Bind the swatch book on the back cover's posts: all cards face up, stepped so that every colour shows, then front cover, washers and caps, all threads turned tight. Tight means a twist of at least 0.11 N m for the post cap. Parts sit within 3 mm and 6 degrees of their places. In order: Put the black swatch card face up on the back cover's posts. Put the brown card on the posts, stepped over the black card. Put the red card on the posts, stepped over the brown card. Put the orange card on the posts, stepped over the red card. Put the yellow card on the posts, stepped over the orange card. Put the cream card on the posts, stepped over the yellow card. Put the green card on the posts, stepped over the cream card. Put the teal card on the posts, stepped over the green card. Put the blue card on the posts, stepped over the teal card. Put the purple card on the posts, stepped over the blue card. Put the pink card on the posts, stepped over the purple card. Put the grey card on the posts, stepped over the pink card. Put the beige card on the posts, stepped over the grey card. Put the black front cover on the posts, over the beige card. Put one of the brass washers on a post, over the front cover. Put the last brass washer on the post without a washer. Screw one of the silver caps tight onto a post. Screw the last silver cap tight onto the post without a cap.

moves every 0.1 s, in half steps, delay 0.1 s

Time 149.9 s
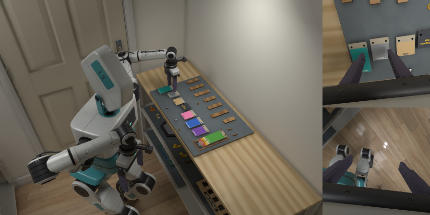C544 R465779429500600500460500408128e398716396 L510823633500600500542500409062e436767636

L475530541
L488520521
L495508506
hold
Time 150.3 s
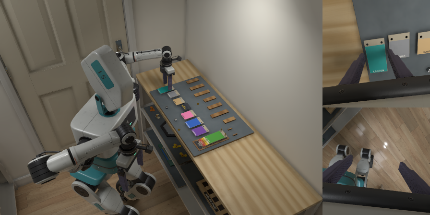C544 R465778430500600500460500408128e398715396 L504828643500600500542500409062e430768635

hold
L500512500
L498524501500502500500
L498524501
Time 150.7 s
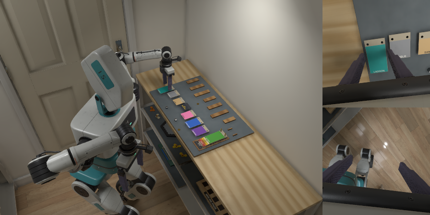C544 R465778430500600500460500408128e398716396 L504830643500600500542500409062e430769635

L500518500500500500495
hold
L502502499500500500495
hold
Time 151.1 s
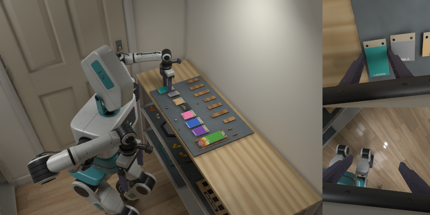C544 R465778430500600500460500408128e398716396 L504833643500600500541500409062e430769635

L502498499
L499492498
L502480496
L511458482500500500495
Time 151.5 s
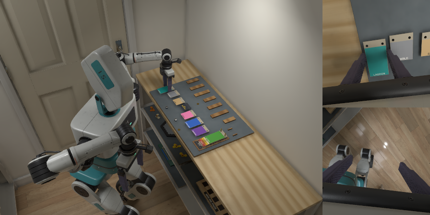C544 R465778430500600500460500408128e398716396 L504832643500600500541500409057e430769635

L521442462
L534454435500500500495e540494510
L547478416e560500513
L554494408500500500495e570500513
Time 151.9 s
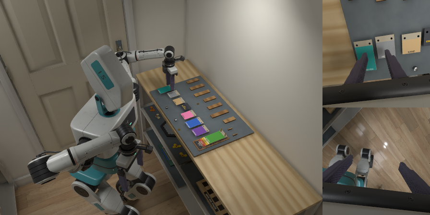C544 R465778430500600500460500408128e398716396 L510822632500600500541500409048e434767636

L554498405e577496510
L554500405498500501495e583502508
L554502405
L554500405499500498495
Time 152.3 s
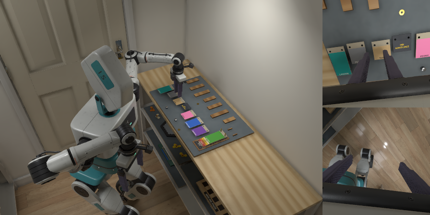C544 R465778430500600500460500408128e398716396 L524822608499600501541501409038e457767638

L553500406499500498500
L554500405499500498495
L554500405
L554500405497500500495
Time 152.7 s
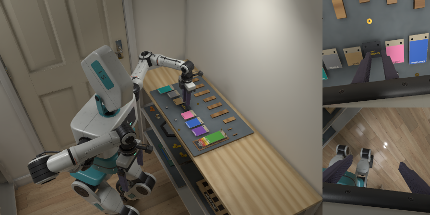C544 R465778430500600500460500408128e398716396 L536822587500600501541501409028e479768634

L554500405
L553502406500500500495
L553500406
L555500407499500498495e586508434
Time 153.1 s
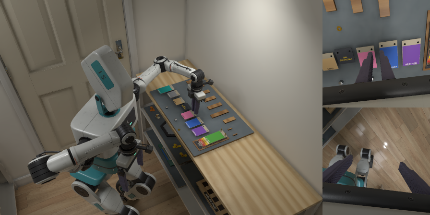C544 R465778430500600500460500408128e398716396 L546822569499600501542501409018e496771626

L555500407e578500430
L554500405500500497496e573502421
L554500405
L554500408499500498497
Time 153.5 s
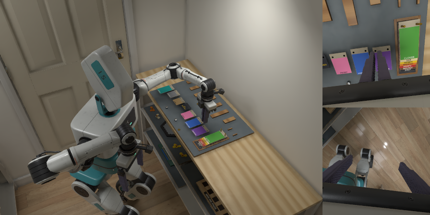C544 R465778430500600500460500408128e398716396 L558822548499600501542501409007e514772610

L552502412
L543506426
L531508447
L517506475
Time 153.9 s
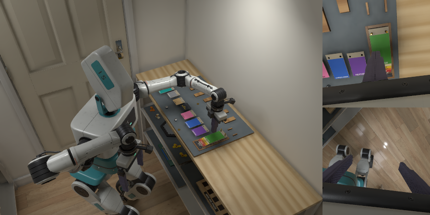C544 R465778429500600500460500408128e398716396 L568822530499600501542501409000e526773591

L507502492
hold
hold
L483496530499500498540
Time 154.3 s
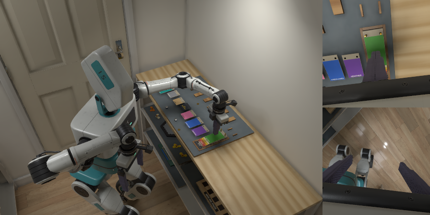C544 R465778430500600500460500408128e398716396 L569823528500600500542501409000e527773587

L465492561500500500540
L455494583500500500540
L449498590500500500540e446494592
L447500594501500502540
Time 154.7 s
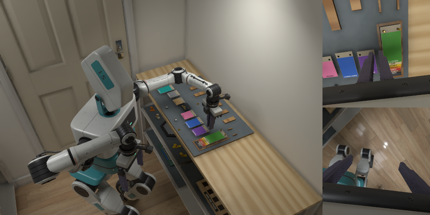C544 R465778430500600500460500408128e398716396 L562822542501600500542500409024e521774599

L445500593500500503527
L445500593
L446500595
L446500595
